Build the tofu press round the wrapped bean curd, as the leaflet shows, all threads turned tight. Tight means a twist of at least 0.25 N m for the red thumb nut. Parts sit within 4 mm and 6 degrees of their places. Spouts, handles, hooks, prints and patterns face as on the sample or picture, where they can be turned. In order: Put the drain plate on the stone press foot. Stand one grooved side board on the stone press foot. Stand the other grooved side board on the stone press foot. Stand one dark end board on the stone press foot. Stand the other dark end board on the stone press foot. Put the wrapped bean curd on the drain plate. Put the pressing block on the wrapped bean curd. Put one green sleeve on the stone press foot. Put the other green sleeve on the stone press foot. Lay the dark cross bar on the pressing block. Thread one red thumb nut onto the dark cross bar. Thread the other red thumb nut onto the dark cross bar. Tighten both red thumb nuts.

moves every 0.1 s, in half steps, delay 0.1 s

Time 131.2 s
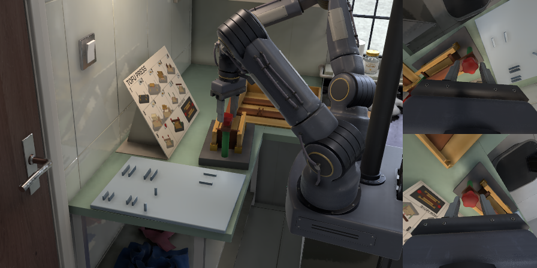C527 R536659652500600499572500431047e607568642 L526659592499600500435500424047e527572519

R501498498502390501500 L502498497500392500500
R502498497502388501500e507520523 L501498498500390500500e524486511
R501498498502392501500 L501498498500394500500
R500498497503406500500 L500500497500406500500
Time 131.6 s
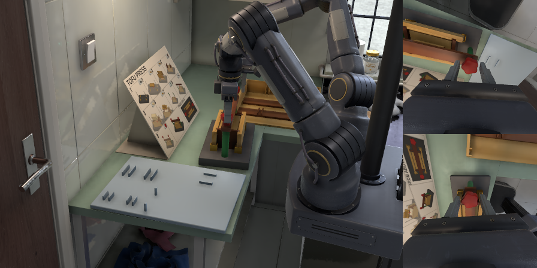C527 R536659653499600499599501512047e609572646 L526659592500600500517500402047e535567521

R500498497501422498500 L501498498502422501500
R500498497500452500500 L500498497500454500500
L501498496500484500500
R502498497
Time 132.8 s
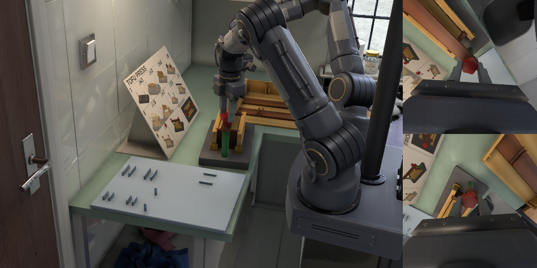C527 R536659653500600500588500547035e610573648 L526658592499600500552501415035e538565522

R500498497500560500500 L501500498500562500500
R500498497499586502500 L501500498500584500500e472518490
R500498497499604502500 L501500498500602500500
R500498497500610500500 L501500498500608500500
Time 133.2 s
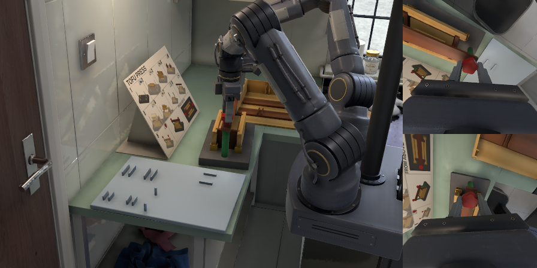C527 R536659653500600500600500503035e609571646 L526659592499600500508501400035e535567521

R500498497500612500500e492490488 L501500498500610500500
R498498496499612502500 L501500498500610500500
R498498496499612502500 L501500498500612500500
R498498496497610500500 L501500498499608502500e469526494
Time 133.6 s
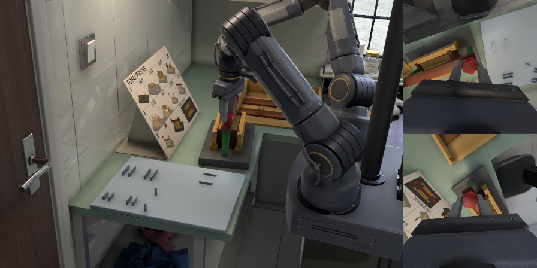C527 R536659653499600500571500430035e608568643 L526659592500600501434500425035e529571519

R498498496497610500500 L501500498499606502500
R498498496499610502500 L501500498500606500500
R498498496499610502500 L501500498500610500500
R498498496497610500500 L501498498499610502500
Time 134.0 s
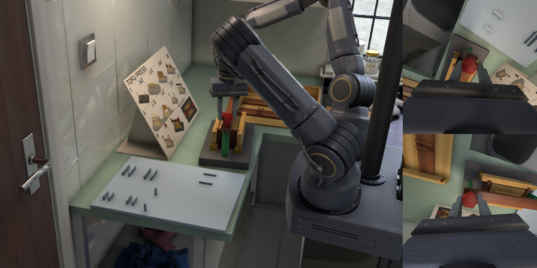C527 R536659653499600500500500400035e606566639 L526659592500600501400500492035e523576517

R497498498497610500500 L501498498500608500500e474528497
R498498499499612502500 L501498498500610500500
R498498499499610502500e495496491 L501498498500608500500
R498498499499612502500 L501498498500610500500
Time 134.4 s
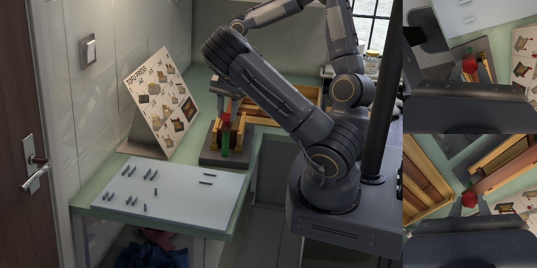C527 R536659653500600500429500430035e604563635 L526659592500600500424500565035e518581516

R498498499499610502500 L501498498500608500500
R498498499499610502500 L501498498500608500500e477530497
R498498499499612502500 L501498498500610500500
R498496499500610503500 L501498498500608500500
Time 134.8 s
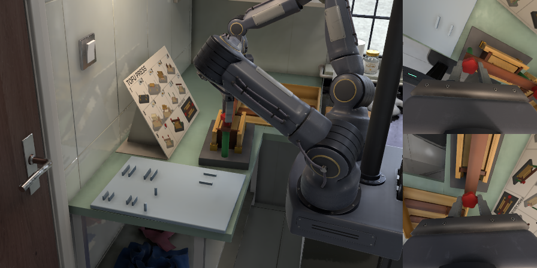C527 R536659652500600500400500501035e602562633 L526659592500600500491500600035e514586516

R500496497500612503500 L501498498500610500500
R500496497499612502500 L501498498500610500500e483532499
R500496497499610502500 L501498498500610500500
R500496497500610500500e492498491 L501498498500610500500
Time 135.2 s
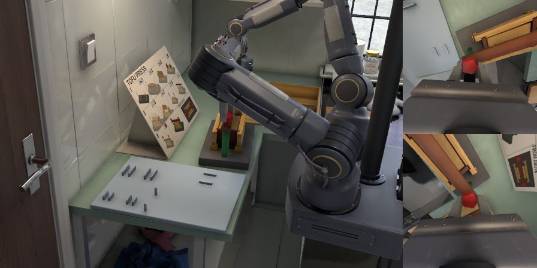C527 R536659653500600500432500573035e600560630 L526659592500600500565500576035e511592516

R500496497500606500500 L501498498500606500500
R500496497500596500500 L501498498500594500500
R500496497500580500500 L501498498500578500500e490522503
R500496497500548500500 L501498498500548500500
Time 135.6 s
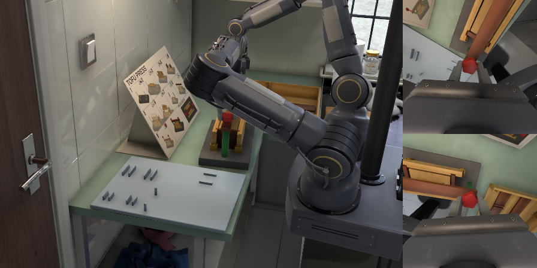C527 R536659653500600500497500600035e599560627 L526659592500600500599500515035e509597516

hold
hold
hold
R500496497499500502512 L501498498500498500512
hold
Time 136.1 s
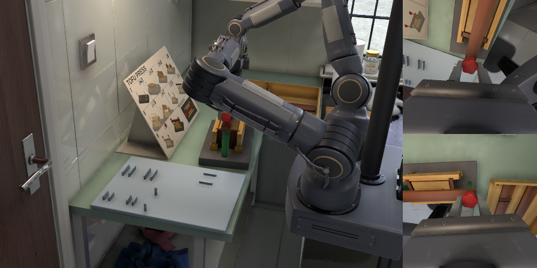C527 R536659653500600500512500599035e598559626 L526659592500600500600500501035e508599516

L501498498502500501500
R501498498500498500500
hold
hold
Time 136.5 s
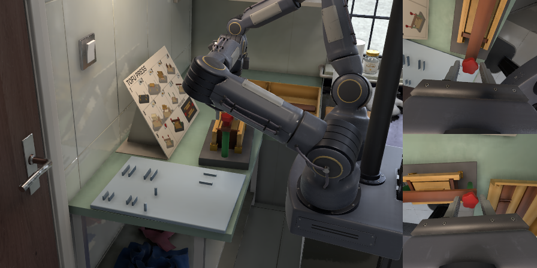C527 R536659653500600500511500599047e598559626 L526659592500600500600500501047e508598516

R502498497500484500500 L502498497500484500500
R502498497500454500500 L502498497500454500500
R502498497500424500500 L501498498500426500500
R501498498500404500500 L500498497500406500500e508482499
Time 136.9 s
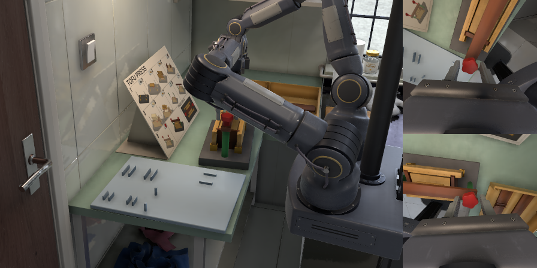C527 R536659652500600500490500599047e598559627 L526659592500600500598500522047e508597516

R501498498500394500500 L501498498500396500500
R500498497500390500500 L501498498500390500500
R502498497500392500500 L501498498502392501500e513476500
R502498497500390500500 L501500496502392501500
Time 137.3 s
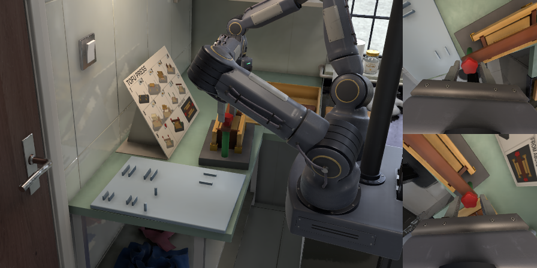C527 R536659653500600500424500565047e600561629 L526659592500600500556500583047e511592516

R501498498500390500500 L502500497500392500500
R500498497500390500500e508512522 L502498497500392500500e515476504
R501498498500390500500 L501498498500392500500
R502498497498390499500 L500498497500390500500
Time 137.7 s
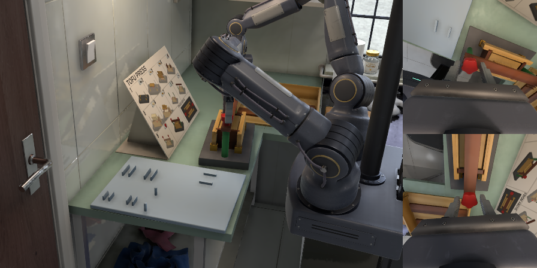C527 R536659652501600500400500492047e602562633 L526659592499600500483500598047e514587516

R502498497498388499500 L501498498500390500500
R501498498500390500500 L502498497500392500500e518480504
R501498498500392500500 L502498497500392500500
R501498498500390500500 L500498497500392500500
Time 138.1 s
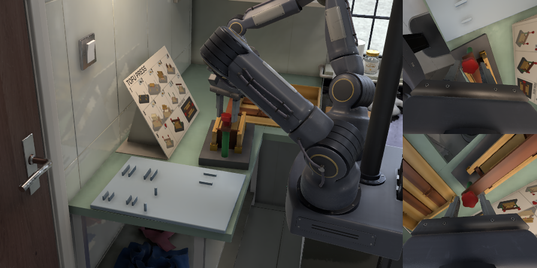C527 R536659653501600500436500423047e603564636 L526659592500600499418500557047e518581517

R501498498500390500500 L501498498502392501500
R502498497500388500500 L501498498502390501500e519478505
R501498496500390500500 L502498497500392500500
R501498498500390500500e508514522 L500498497500392500500
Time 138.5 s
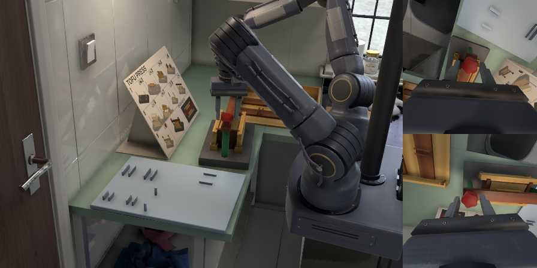C527 R536659653501600500511500401047e605566639 L526659592500600500402500482047e523576517

R501500498500392500500 L501498498500392500500
R501498498500390500500 L501498498500390500500
R500498497500388500500 L501500496500392500500
R500498497500388500500 L501498496502392501500e522484507
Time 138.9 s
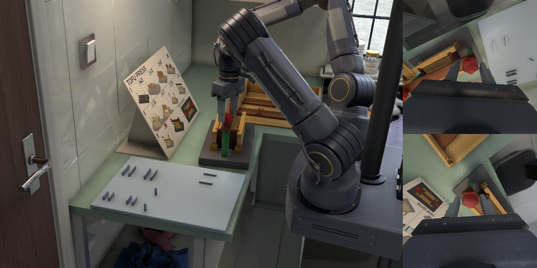C527 R536659653501600501578499437047e606568642 L526659592500600499443500418047e528572519

R501498498500388500500 L502498497500390500500
R502498497500392500500 L501498498500392500500
R501498498500396500500e509518520 L501498498500398500500
R502498497500410500500 L501498498502412501500
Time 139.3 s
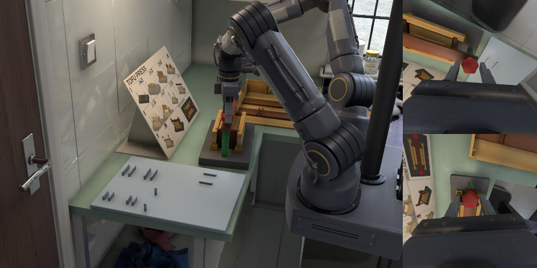C527 R536659653501600501599499512047e608571645 L526659592500600500517500402047e534568521

R501498498500438500500 L500500497502438501500
R500498497500468500500 L501498496500468500500
R500498497
L501498498
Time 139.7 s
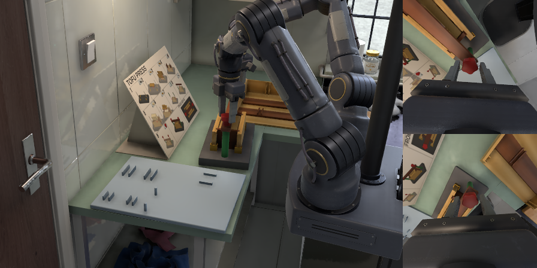C527 R536659653500600501588499548047e609573648 L526659592500600500552500415047e537565522

R502498497500502500485 L501500498500500500485
hold
hold
hold
hold
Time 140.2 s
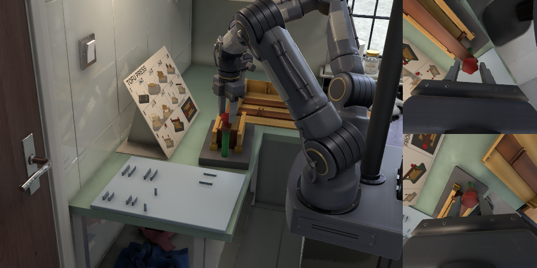C527 R536659653501600501588499547035e609573648 L526659592500600500552500415043e537566522

hold
R500498497502516501500 L501498498502518501500
R500498497502546501500 L501498498502546501500
R500498497500574500500 L501498498500574500500e475516490
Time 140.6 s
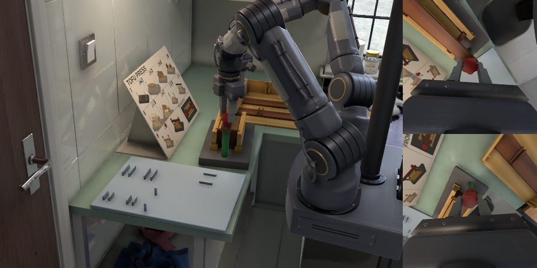C527 R536659653500600501590499544035e609573648 L526659592500600500548500412035e537566522

R500498497500594500500 L501498498500594500500
R500498497502608501500 L501498498500606500500
R500498497502608501500 L501498498500608500500
R500498497500610500500e492490488 L501498498501610498500
